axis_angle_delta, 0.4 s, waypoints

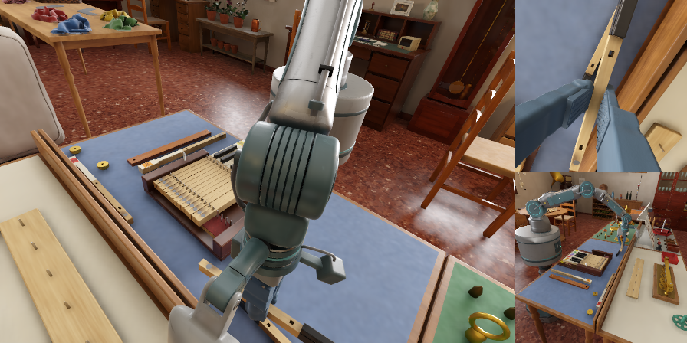R 739 84 812, 2 0 -100, 99 -16 2, 11. Base. Camera 920 119 1196, -76 -25 -60, -39 92 10

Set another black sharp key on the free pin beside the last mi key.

position: -8.1 -4.7 1.4; rotation: -0.02 0.01 1.00 27.4; gripper: 0.0
base: 0.0 0.0 0.0
